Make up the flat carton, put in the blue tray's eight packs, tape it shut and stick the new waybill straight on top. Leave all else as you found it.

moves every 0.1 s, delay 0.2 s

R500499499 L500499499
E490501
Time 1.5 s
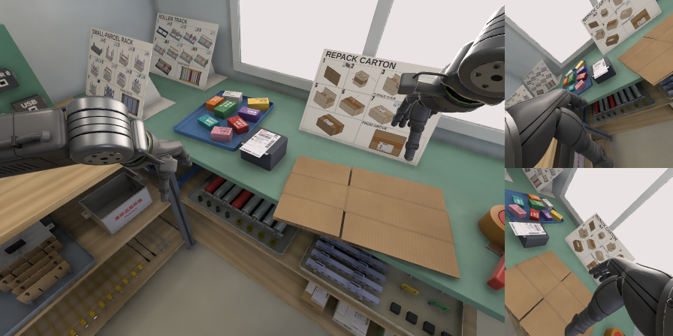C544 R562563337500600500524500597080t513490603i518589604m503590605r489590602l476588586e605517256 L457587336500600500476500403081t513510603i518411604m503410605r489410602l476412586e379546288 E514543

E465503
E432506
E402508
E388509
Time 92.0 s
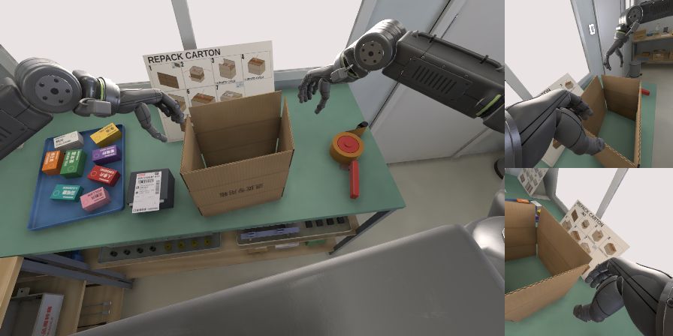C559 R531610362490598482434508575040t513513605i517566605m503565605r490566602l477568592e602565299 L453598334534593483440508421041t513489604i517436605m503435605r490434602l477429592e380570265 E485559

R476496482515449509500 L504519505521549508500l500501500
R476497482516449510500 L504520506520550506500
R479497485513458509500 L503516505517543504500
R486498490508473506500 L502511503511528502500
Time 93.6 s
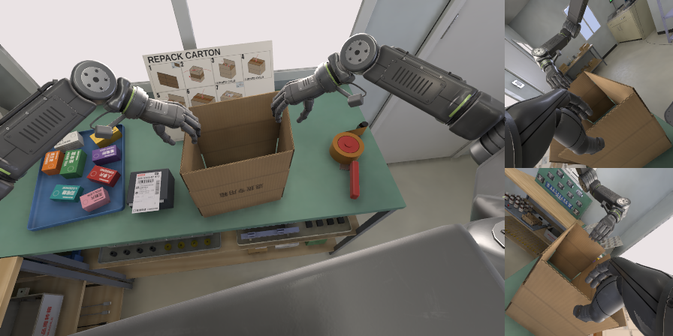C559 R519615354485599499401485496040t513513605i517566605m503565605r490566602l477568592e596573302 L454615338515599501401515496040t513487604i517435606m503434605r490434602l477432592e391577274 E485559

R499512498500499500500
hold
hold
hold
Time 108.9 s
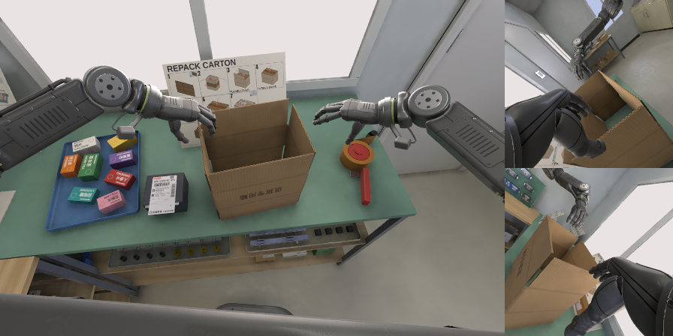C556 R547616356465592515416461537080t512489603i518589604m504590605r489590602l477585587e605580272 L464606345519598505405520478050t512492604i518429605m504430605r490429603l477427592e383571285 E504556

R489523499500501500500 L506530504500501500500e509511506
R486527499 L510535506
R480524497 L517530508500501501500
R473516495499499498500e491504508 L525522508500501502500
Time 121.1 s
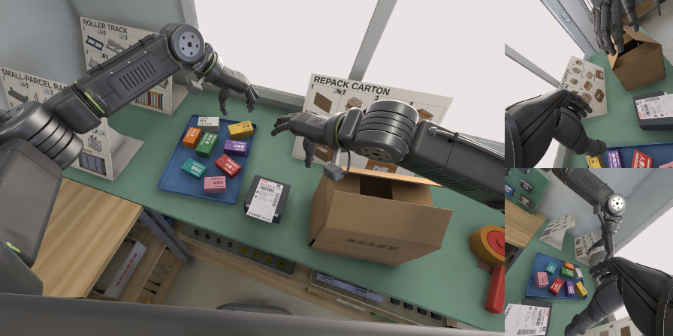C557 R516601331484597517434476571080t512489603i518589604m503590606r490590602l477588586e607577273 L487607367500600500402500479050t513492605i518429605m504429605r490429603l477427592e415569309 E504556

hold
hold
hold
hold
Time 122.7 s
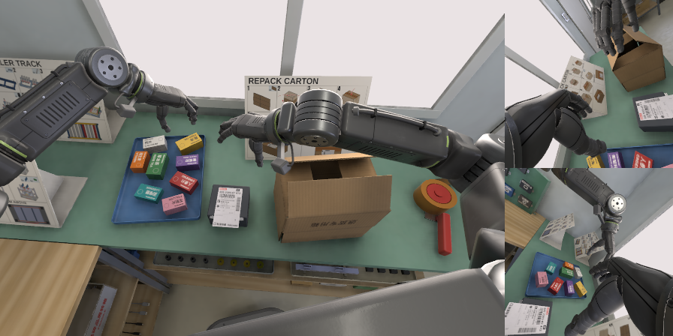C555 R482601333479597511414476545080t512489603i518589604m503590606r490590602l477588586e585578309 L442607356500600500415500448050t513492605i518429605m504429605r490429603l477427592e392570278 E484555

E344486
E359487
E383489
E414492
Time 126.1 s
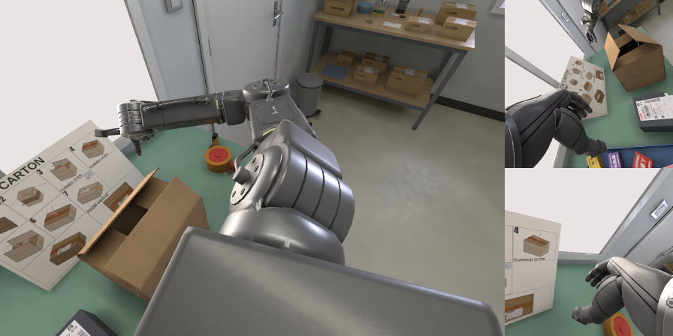C550 R415627384477597501480495598046t513510604i518569605m504569605r490569602l477571592e504574356 L361609250500600500501500400050t513492605i518429605m504429605r490429603l477427592e403572167 E425549

R565542538498527494500
R568542532498527494500
R570542526498528494500
R572541520498528494500
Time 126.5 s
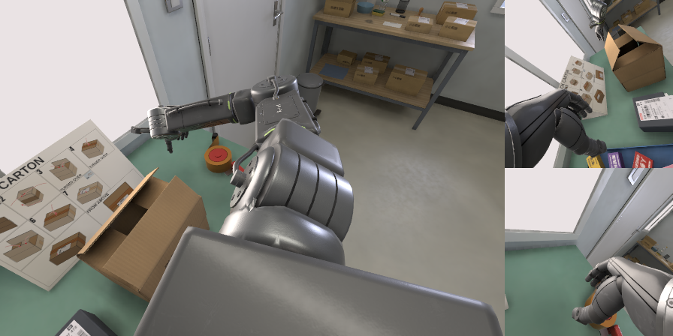C550 R437642399484599504513498599046t513510604i518569605m504569605r490569602l477571592e510572356 L361609250500600500501500400050t513492605i518429605m504429605r490429603l477427592e403572167 E425549

R574541514497528494500
R575540509496528494500
R577539504496527494500
R577538498495527493500
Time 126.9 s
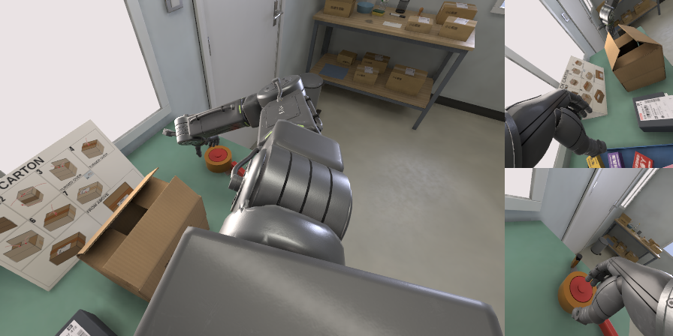C550 R457654405491599505539499592046t513510604i518569605m504569605r490569602l477571592e513573356 L361609250500600500501500400050t513492605i518429605m504429605r490429603l477427592e403572167 E425549

R574534495495526493500
R554524494496519495500
R532513495498511497500
hold
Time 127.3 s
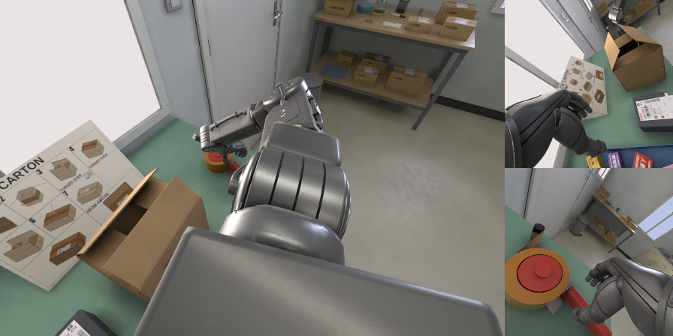C550 R482667404499600501565500576046t513510604i518569605m504569605r490569602l477571592e517574355 L361609250500600500501500400050t513492605i518429605m504429605r490429603l477427592e403572167 E425549

hold
hold
hold
R499510498
R498520498
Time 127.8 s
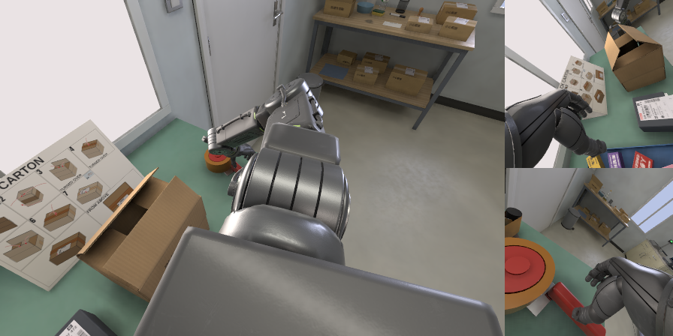C550 R486668404500600500568500573046t513510604i518569605m504569605r490569602l477571592e518575355 L361609250500600500501500400050t513492605i518429605m504429605r490429603l477427592e403572167 E425549

R497529497
R497531498
R499530497
R500527498
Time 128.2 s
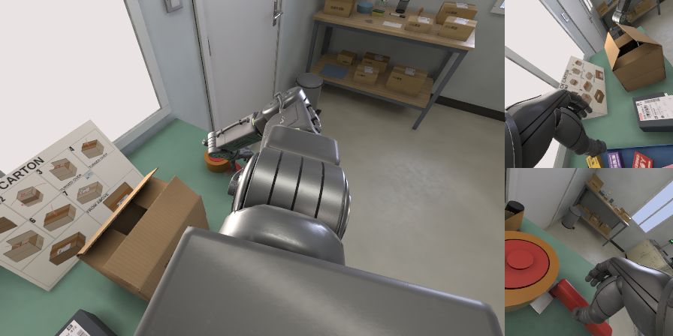C550 R485673404500600500568500573046t513510604i518569605m504569605r490569602l477571592e516580353 L361609250500600500501500400050t513492605i518429605m504429605r490429603l477427592e403572167 E425549

R501523498
R501518498
R500511498
hold
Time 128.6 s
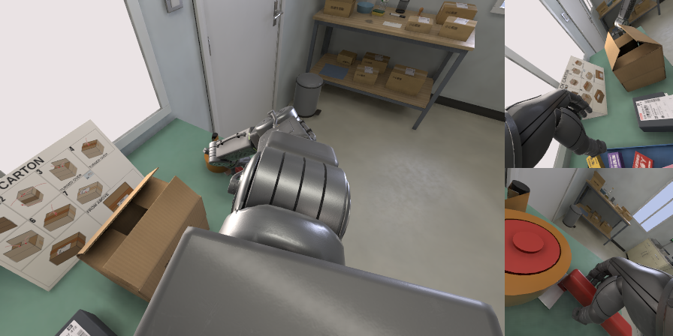C550 R485682403500600500568500573046t513510604i518569605m504569605r490569602l477571592e512588350 L361609250500600500501500400050t513492605i518429605m504429605r490429603l477427592e403572167 E425549

hold
R501501499
hold
hold
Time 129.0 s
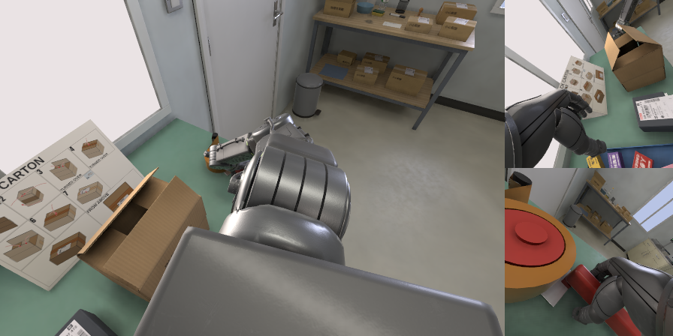C550 R484685404500600500568500573046t513510604i518569605m503569605r490569602l477571592e511591349 L361609250500600500501500400050t513492605i518429605m504429605r490429603l477427592e403572167 E425549

Rt500506500i500495500m500495500r500495500l500495500
hold
Rr500495500l500495500
Ri500495500m500495500r500495500l500495500
Rt500505500i500495500m500496500r500495500l500495500
Ri500495500m500496500r500495500l500495500
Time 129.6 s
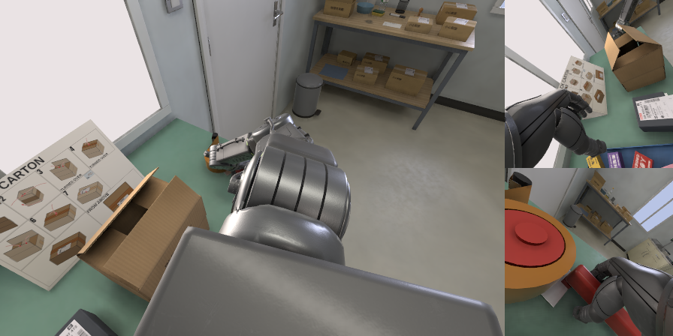C550 R484685404500600500568500573040t513512605i518566605m504564605r490564602l477566592e511591349 L361609250500600500501500400050t513492605i518429605m504429605r490429603l477427592e403572168 E425549

Rt500505500i500495500m500496500r500495500l500495500
Rt500505500i500495500m500496500r500495500l500495500
Rt500506500i500495500m500496500r500495500l500495500
Rt500506500i500494500m500496500r500495500l500495500
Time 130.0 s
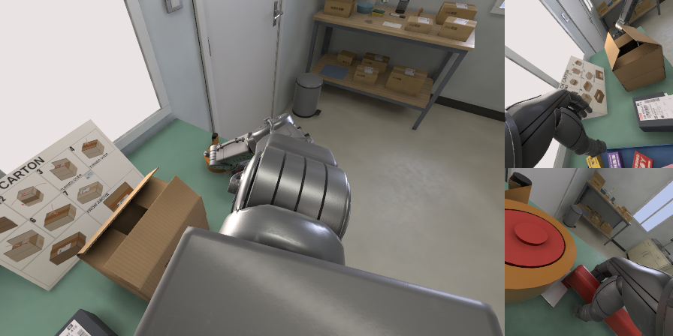C550 R484685404500600500568500573034t513514605i518562605m504559605r490558602l477559592e511591349 L361609250500600500501500400050t513492605i518429605m504429605r490429603l477427592e403572168 E425549

Rt500506500i500494500m500496501r500495500l500495500
Rt500507499i500494499m500496500r500495500l500495500
Rt500508499i500493499m500495500r500495500l500495500
Ri500493500m500494500r500495500l500495500
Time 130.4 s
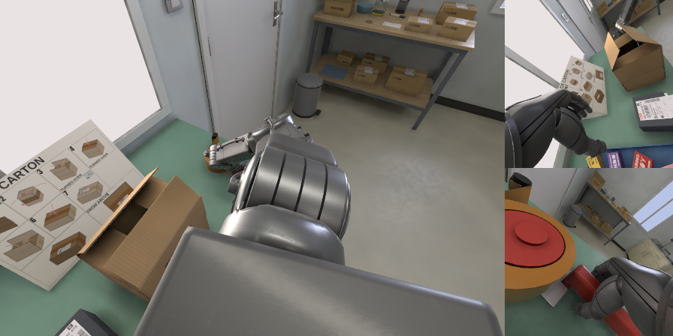C549 R484685404500600500568500573027t512517605i518558606m504555605r490552602l477554592e511590349 L361609250500600500501500400050t513492605i518429605m504429605r490429603l477427592e403572168 E425549

R501502499i500496500m500495500r500499500l500495500
Rt500507500i500496500m500495500l500495500
Rt500501500i500494500m500495500l500496500
Rm500495500l500499500
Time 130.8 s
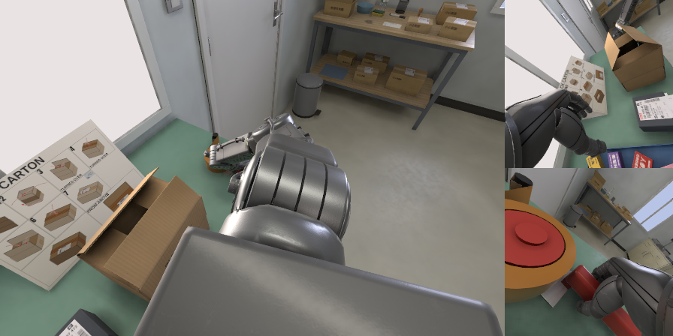C549 R485685404500600500568500573016t512521605i518551606m504548605r489548603l477548592e511591349 L361609250500600500501500400050t513492605i518429605m504429605r490429603l477427592e403572168 E425549

Rt501517495i499493497m500497498r500498499l500498499
Rt503533487i499488494m500495496r500496498
Rt506543477i499482489m500492494r501495498l500498499
Rt506540479i499482491l501497499
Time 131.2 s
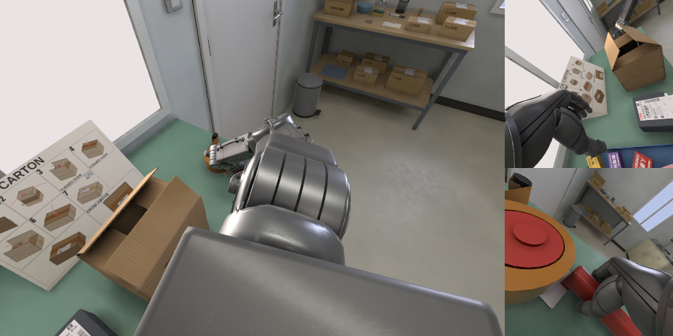C550 R484685404500600500568500573014t512520605i518548606m503545606r490548602l477545592e511591349 L361609250500600500501500400050t513492605i518429605m504429605r490429603l477427592e403572168 E425549

R502501500500500500500t504534482i499482491m501494497l503494498
R502500499t503531484m501497499
Rt502531484i500481492r500499500e497498501
Rt501532483
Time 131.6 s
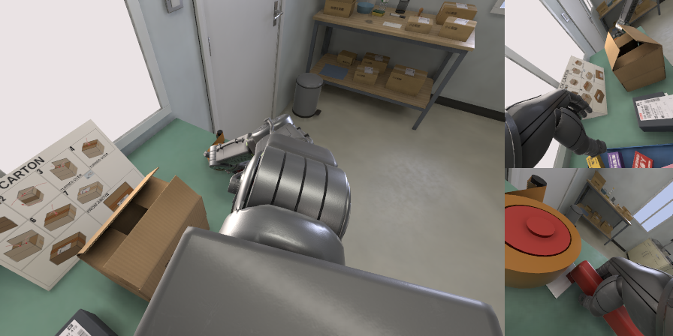C550 R485685404500600500568500573001t515530602i516547603m503540602r490544600l476546592e511591348 L361609250500600500501500400050t513492605i518429605m504429605r490429603l477427592e403572167 E425549

R500500499
Rt500532483m500497499r500498499l503495498
hold
Rt499517493i500489494m500496495r501492495l504496497
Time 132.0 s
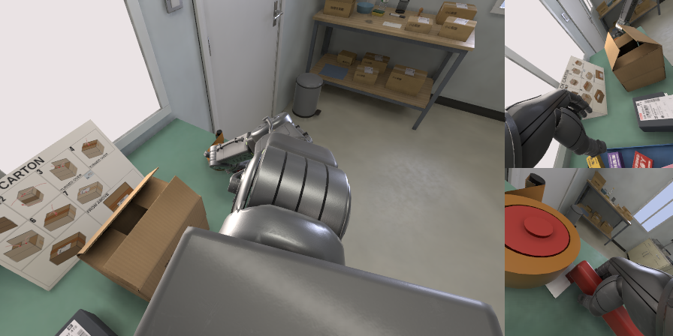C550 R485685404500600500568500573002t515529603i517547604m504540602r490544601l476546592e510590349 L361609250500600500501500400050t513492605i518429605m504429605r490429603l477427592e403572167 E425549

Rt497480502i500488494m501492493r502486491l507489494
Rt496473503
Rt495469501i499490495r502487490l506489494
Rt494470497i499494496m500498498r502489489l505489492
